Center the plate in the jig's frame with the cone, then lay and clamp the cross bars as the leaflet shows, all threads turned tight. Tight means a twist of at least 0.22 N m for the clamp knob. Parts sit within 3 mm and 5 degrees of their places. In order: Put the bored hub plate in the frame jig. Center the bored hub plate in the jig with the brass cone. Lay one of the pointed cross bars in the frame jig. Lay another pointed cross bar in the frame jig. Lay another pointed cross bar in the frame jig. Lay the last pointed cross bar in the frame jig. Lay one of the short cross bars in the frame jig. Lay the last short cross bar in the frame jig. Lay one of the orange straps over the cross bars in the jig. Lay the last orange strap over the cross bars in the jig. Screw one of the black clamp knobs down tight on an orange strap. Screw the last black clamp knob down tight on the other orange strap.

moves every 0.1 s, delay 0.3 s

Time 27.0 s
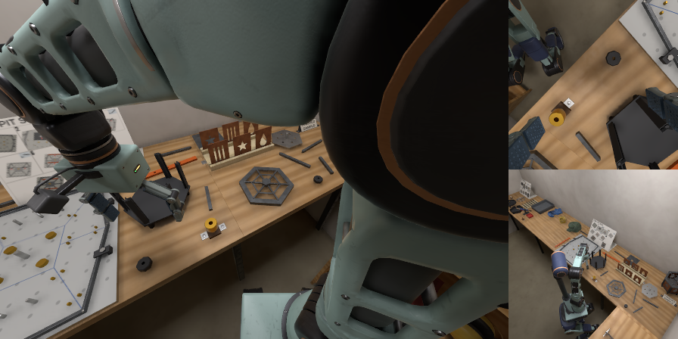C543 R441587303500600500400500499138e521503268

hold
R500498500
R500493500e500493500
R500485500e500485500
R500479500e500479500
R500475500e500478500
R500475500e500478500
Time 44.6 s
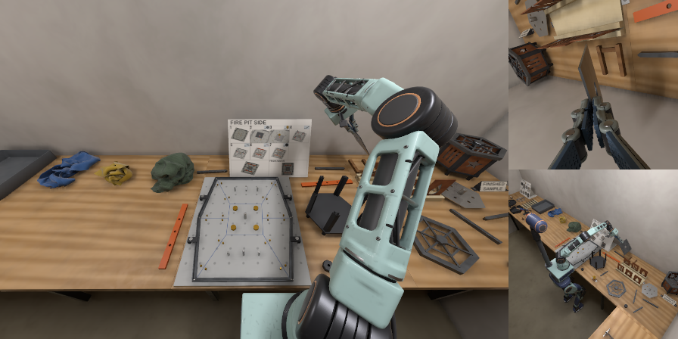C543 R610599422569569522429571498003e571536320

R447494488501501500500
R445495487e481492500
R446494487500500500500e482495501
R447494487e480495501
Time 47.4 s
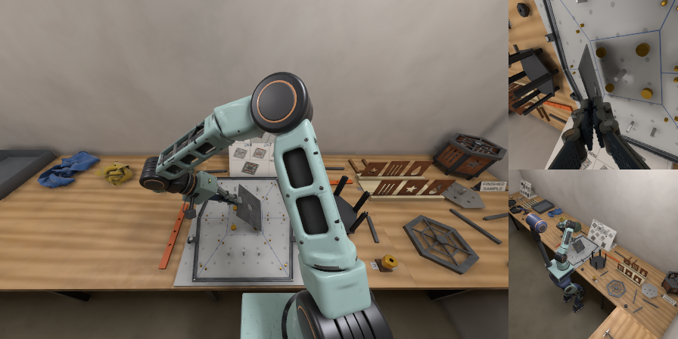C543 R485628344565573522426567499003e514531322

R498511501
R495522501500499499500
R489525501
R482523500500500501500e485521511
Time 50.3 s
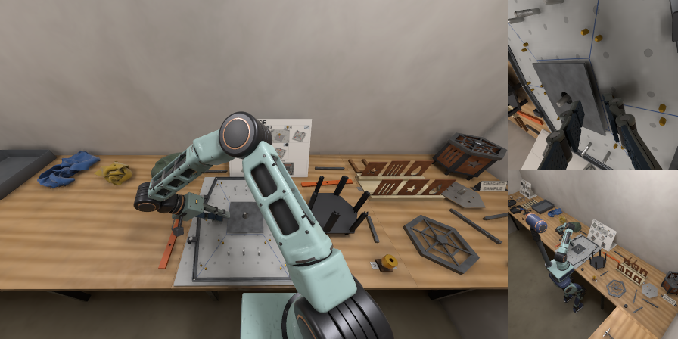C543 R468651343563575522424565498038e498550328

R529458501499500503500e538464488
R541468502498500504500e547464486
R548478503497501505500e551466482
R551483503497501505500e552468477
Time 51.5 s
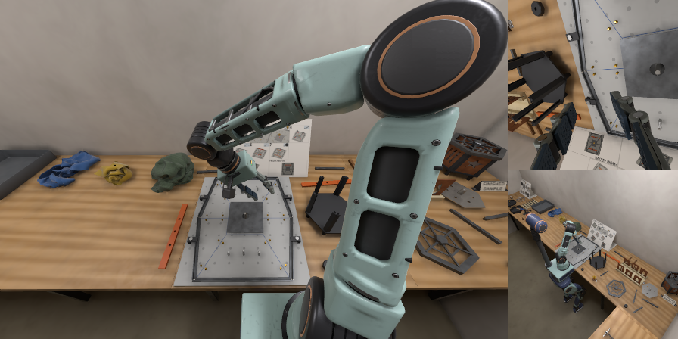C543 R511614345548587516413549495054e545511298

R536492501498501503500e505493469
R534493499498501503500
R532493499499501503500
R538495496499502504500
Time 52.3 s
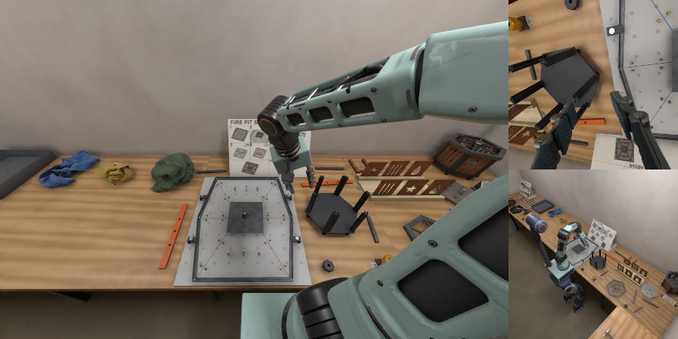C543 R540607345537592512407538495054e562506271

R545511472498501506500
R544511471497502506500
R543512472497502505500
R545512471497501505500
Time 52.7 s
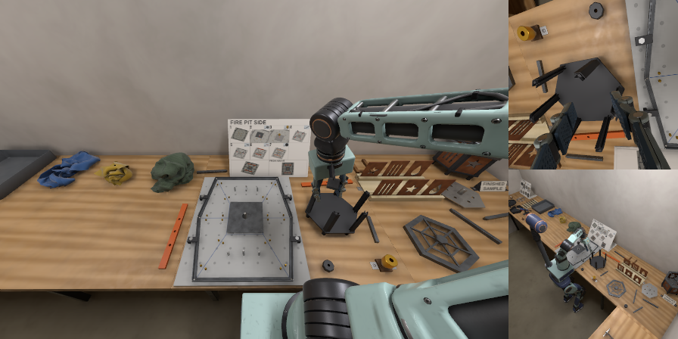C543 R561608338528596509404528495054e585516257

R544512471498501506500
R545512471498502506500
R545512471498502506500
R543513472498501505500
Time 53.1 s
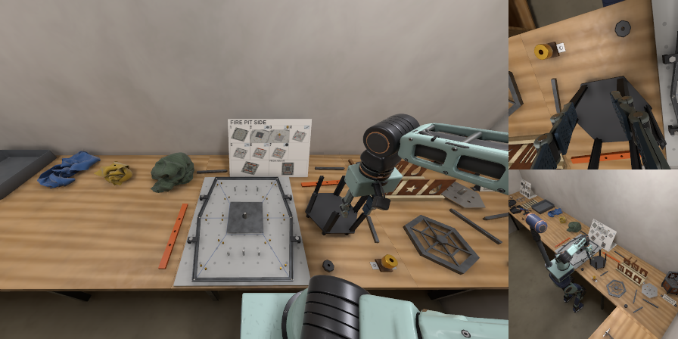C543 R583614324517598505402517496054e597528239

R543516472498501505500
R540523475498501505500e507525481
R532534480498501504500e510525488
R521540487498501502500e510521494
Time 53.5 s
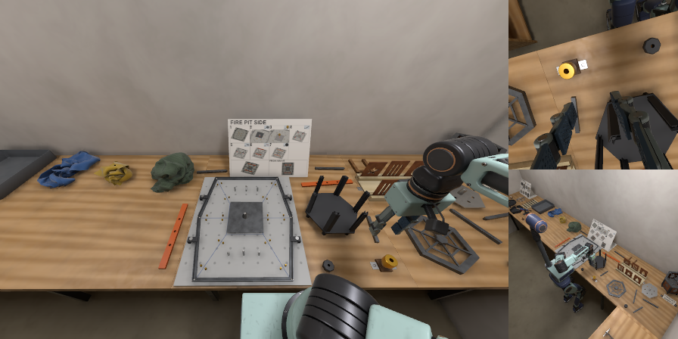C543 R600618313508600503400508498054e601540223

R511541494e510517499
R503530499e508511502
R500514500
hold
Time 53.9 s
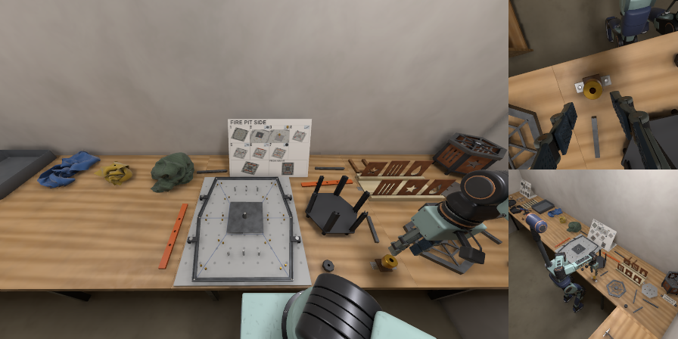C543 R616633303500600500400500499054e605551216

hold
hold
hold
R497512501
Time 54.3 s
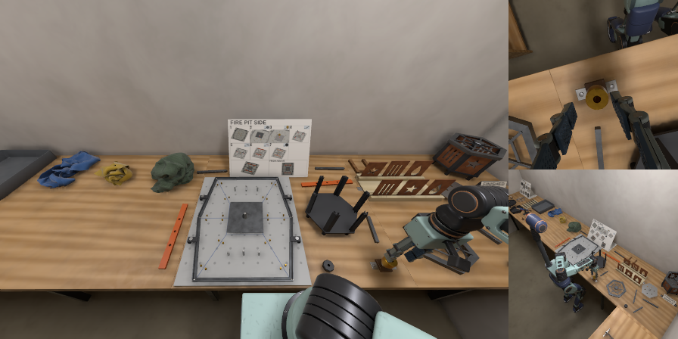C543 R617641303501600500400501499054e607554217

R495524501501501501500
R496528501
R499522500e506512501
R500512500
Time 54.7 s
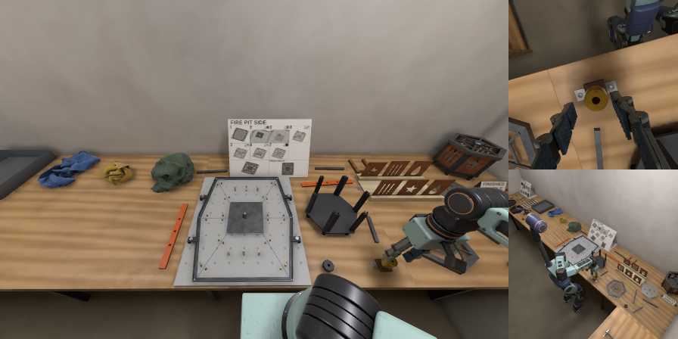C543 R616644303501600500400501499054e608554217

R500504500
hold
hold
R500500500500500500460
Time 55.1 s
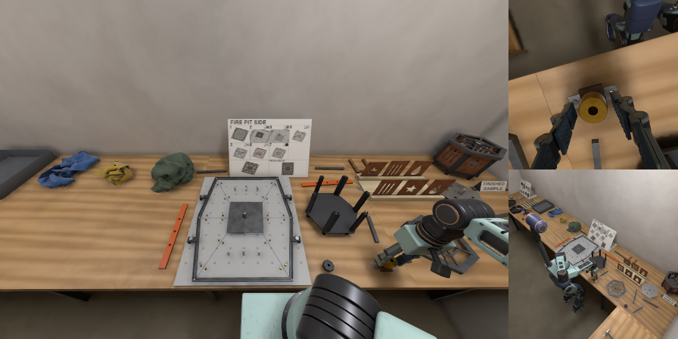C543 R615652303500600501400500500054e610559218

R500500500500500500460
R500500500500500500460
R500500500500500500460
R500500499500500500490
R500500499500500500490
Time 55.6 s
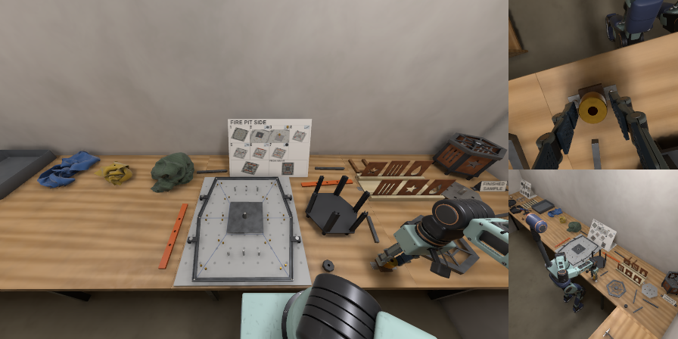C543 R615652303500600501400500500045e610559218

R500500500500500500490
hold
hold
hold
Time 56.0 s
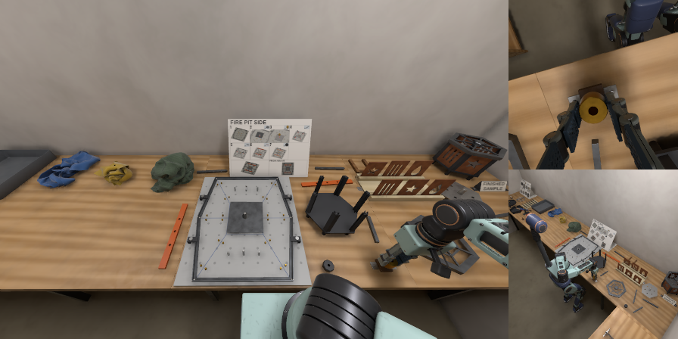C543 R615652303500600501400500500038e610559218

hold
R500482500
R500463500e490483496
R500449500e487480495
R499445500e486479497
R495446504e488479502
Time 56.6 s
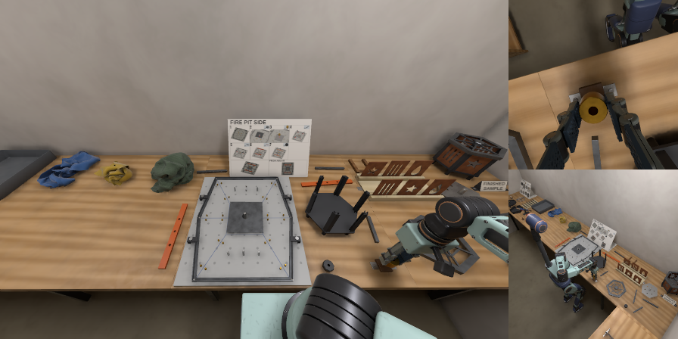C543 R615649303500600501400500500038e609557217

R489448509e491479507
R479458518
R470467527
R464479533
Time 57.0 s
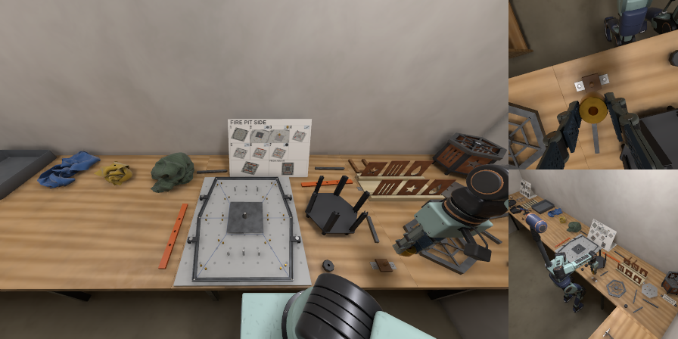C543 R614624304500600501400500500038e603548216

R460486536
R460490535
R459490536e501485539
R459490536
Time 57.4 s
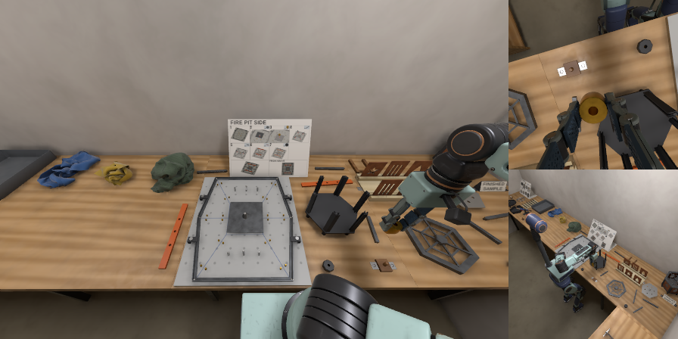C543 R601612315500600500400500500038e602539226

R460490535
R459490536
R459491534
R456494531e489489540
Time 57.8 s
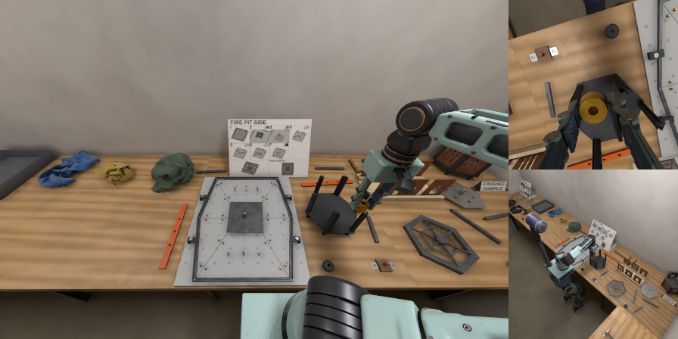C543 R583608331500600500400500500038e601531243

R453499526
R450506518
R450511510
R449516504e485493526
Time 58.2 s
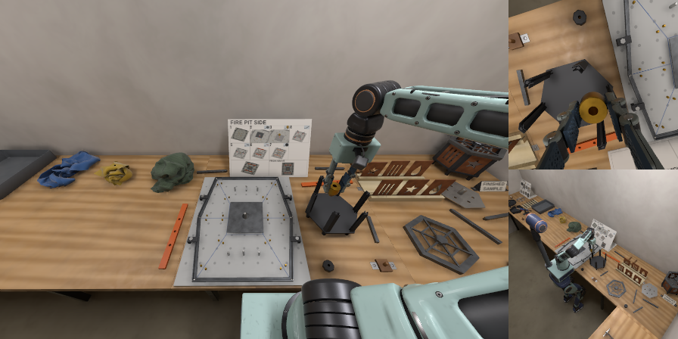C543 R564605345500600500400500500038e596524261

R449519501e484495526
R449519500e481495526
R449519499e478494528
R450519499e477495529
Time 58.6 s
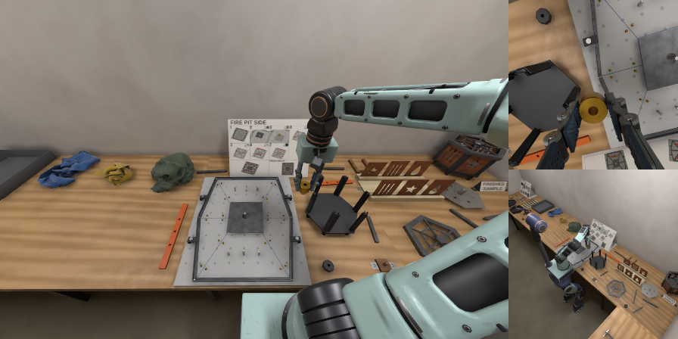C543 R542611349500600500400500500038e588520275

R449519499e474498531
R450519500e474501531
R451519500e473503532
R452524501e472506535
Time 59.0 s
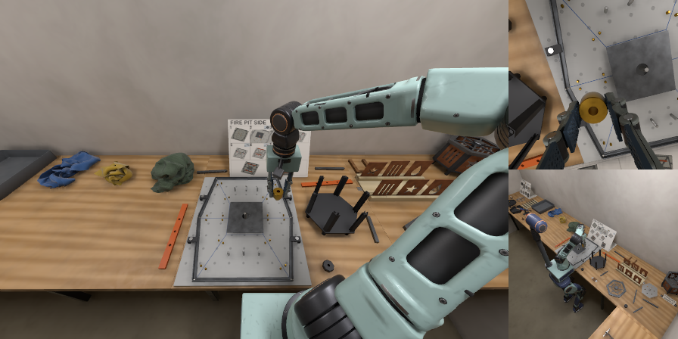C543 R520620348500600500400500500038e578517288

R457528501501500501500e474510534
R469533500
R482534500
R493522500
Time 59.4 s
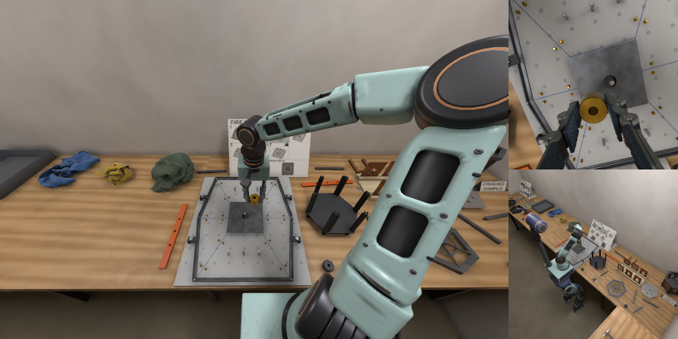C543 R501628348501600499400501500038e565519303

hold
hold
hold
R500500498
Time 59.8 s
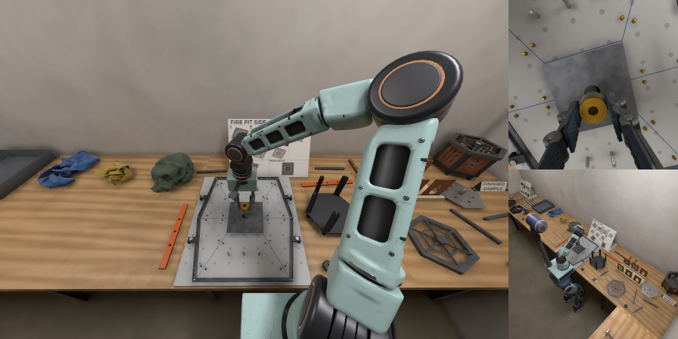C543 R492641348500600500400500500038e558524313

R499500497500499501500
R499501497
R500502500
R500503501
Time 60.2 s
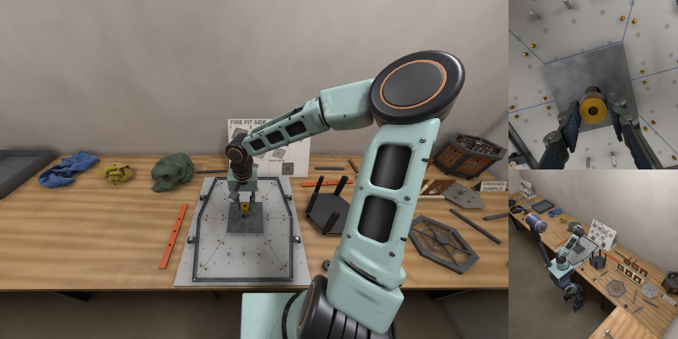C543 R492641347499600500400499500038e558523313

R500503501
R500503500
R500504500
R500508500
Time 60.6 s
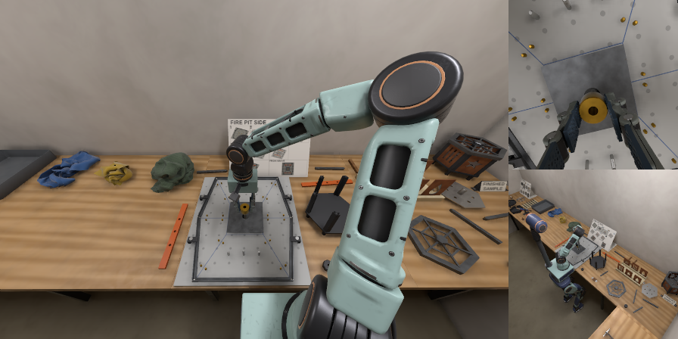C543 R492642347499600500400499499038e558524314

R500512500
R500514500e499507509
R500513499e499507508
R500511499e498505506
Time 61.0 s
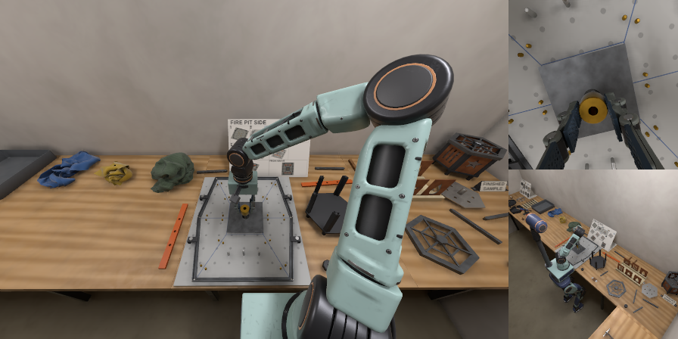C543 R492646347499600500400499499038e558525315

R500508499e498504504
R500505500
hold
hold
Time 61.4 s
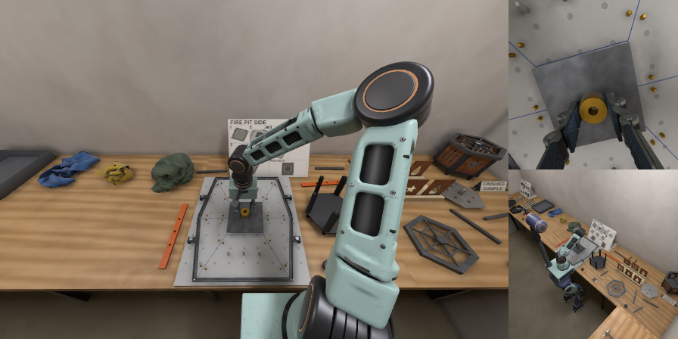C543 R492651347499600500400499499038e557527318

R500501500500500500510
hold
hold
hold
hold
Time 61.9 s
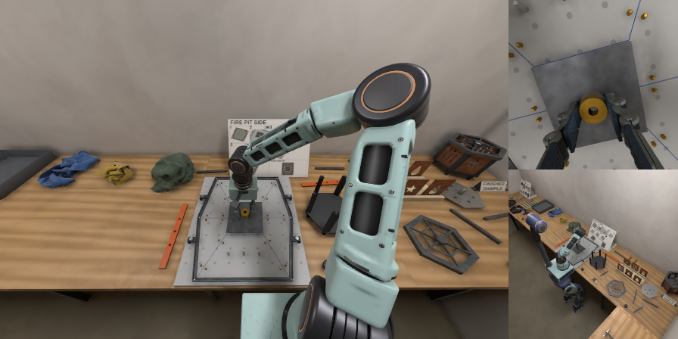C543 R492652347499600500400499499038e556528319

hold
R500481500500503500500
R497463503499508501500
R487461517496519502500e500495495
R476471535494529503500e491509513
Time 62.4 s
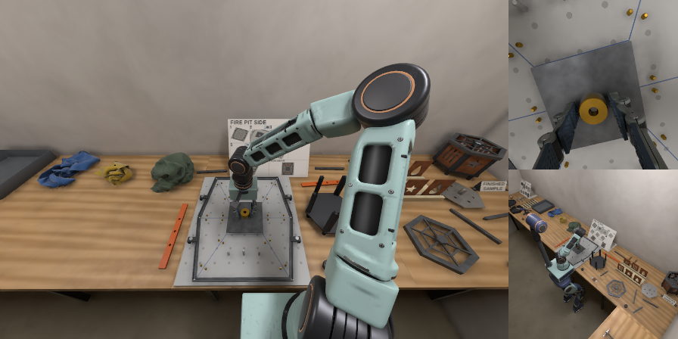C543 R492652347499600500400499499048e556528319

R468487547494532504500e482519526
R464500550495529504500e477526532
R462506553497528505500e473529533
R463509552498527505500e473529528
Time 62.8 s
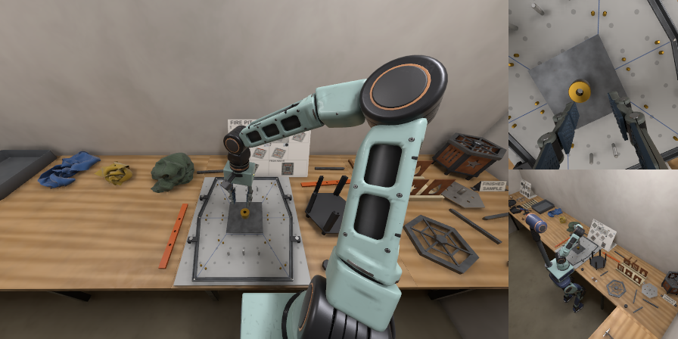C543 R486637355496600496403497526048e555526317

R464508552498528506500e472530525
R463508554499528506500e470530522
R463507554500527506500e468531520
R462507554501528506500e466532517
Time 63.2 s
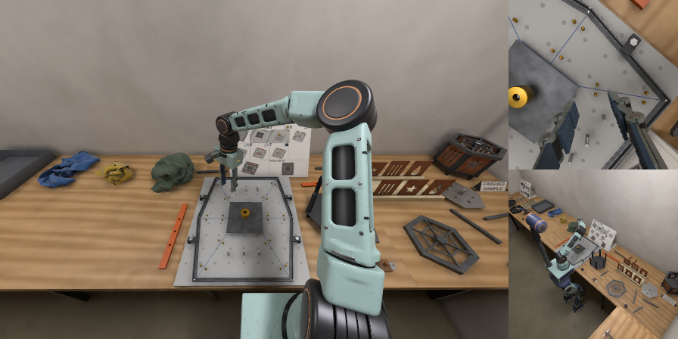C543 R471639376487599493422495563048e544538330

R463508553501528506500
R464509552501528506500
R470513543501525504500
R477515534500521503500
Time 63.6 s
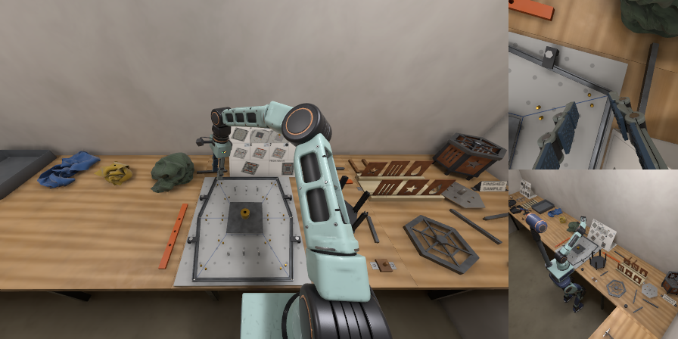C543 R457641396478598496450493586048e530552339

R487510519500513502500
hold
hold
hold
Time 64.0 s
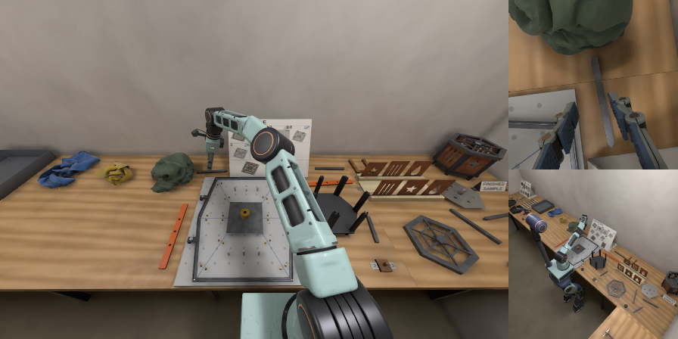C543 R442647417472596505490492599048e512569342

R501513503501499500478
R502525505501498500500
R502530504
R501523501
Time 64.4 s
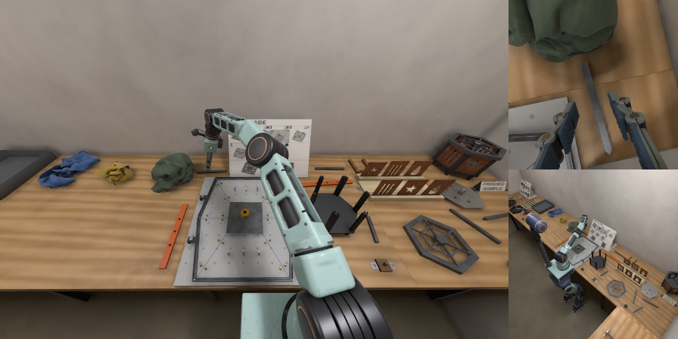C543 R441648419472596506494492599048e510571342

R500512500
R500504500
hold
hold
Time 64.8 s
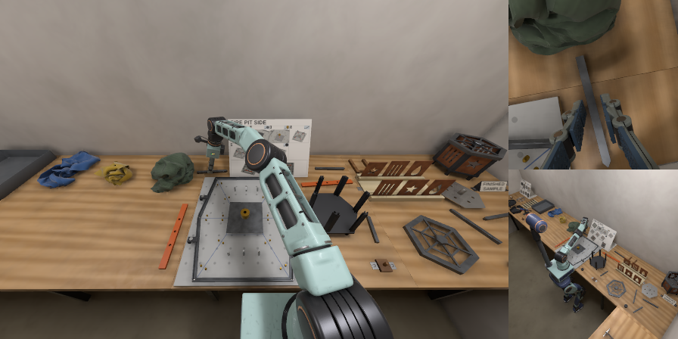C543 R442658420472596507492491599026e510577343

hold
R500500500500500500474
hold
hold
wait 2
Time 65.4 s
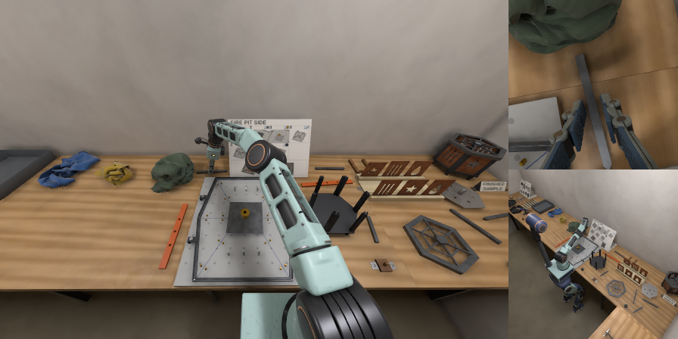C543 R442659420472596507493491599024e510577344

hold
hold
hold
R500481500501500500500
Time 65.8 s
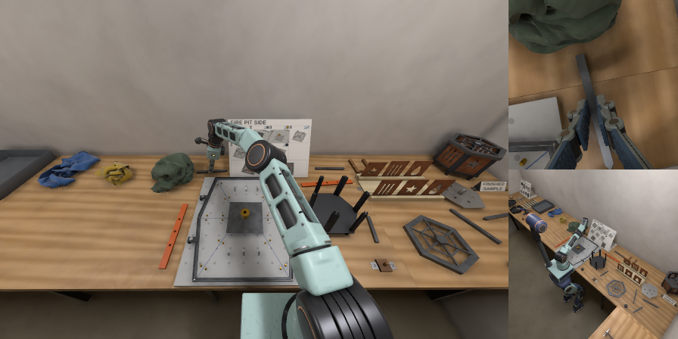C543 R442659420472596507493491599012e510577344

R500461500502500500500
R500443499503499501500e510468495
R499441494503496502500e512468495
R495442485502488502500
R490448472501478501500
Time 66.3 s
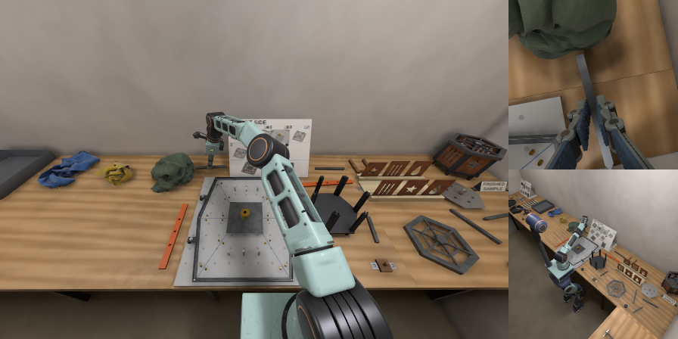C543 R442649420472595509493489599012e511572343

R485462461500469499500
R484474453499461498500
R487486451498457497500
R495497457498456497500
